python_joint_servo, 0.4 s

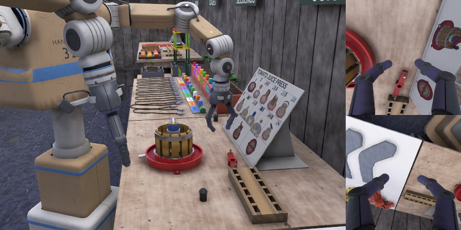R joints 119 52 -115 124 -73 2 33, 375 -321 256, 21 2 -98, -59 80 -11, 56, tips 0 -37 146, 0 36 146. L joints 92 29 -124 73 -58 11 -5, 452 317 93, 0 0 -100, 79 62 0, 44, tips 0 31 146, 0 -30 146. Torso joints 592. Base. Camera 675 -861 533, -32 90 -31, 95 33 -2
right.servo_j([2.070, 0.912, -2.012, 2.164, -1.276, 0.029, 0.570])
right.gripper.move(0.056)
right.move_thumb(0.000, -0.037, 0.146)
right.move_index(0.000, 0.036, 0.146)
left.servo_j([1.602, 0.500, -2.165, 1.268, -1.012, 0.185, -0.093])
left.gripper.move(0.044)
left.move_thumb(0.000, 0.031, 0.146)
left.move_index(0.000, -0.030, 0.146)
torso.move(0.592)
base.move(0.000, 0.000, 0.000)

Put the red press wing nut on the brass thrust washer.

right.servo_j([2.069, 0.910, -2.012, 2.161, -1.275, 0.030, 0.568])
right.gripper.move(0.057)
left.servo_j([1.602, 0.499, -2.165, 1.266, -1.012, 0.186, -0.093])
left.gripper.move(0.045)
base.move(-0.011, 0.033, -0.218)
